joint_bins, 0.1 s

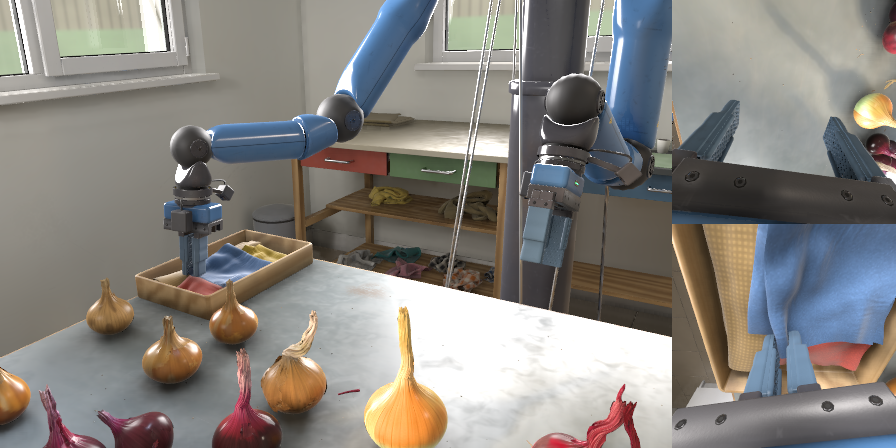R joints 19 33 61 3 -87 -36, 626 -391 48, 12 1 -99, -29 96 -3, 13. L joints -4 -2 125 -1 -101 -87, 475 195 143, 38 0 -93, 93 0 38, 90. Torso joints 655. Base. Camera 1262 435 452, -75 -58 -31, -60 80 -3

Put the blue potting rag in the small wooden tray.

128 129 127 128 128 128 23 128 128 128 128 128 128 245 128 128 128 128
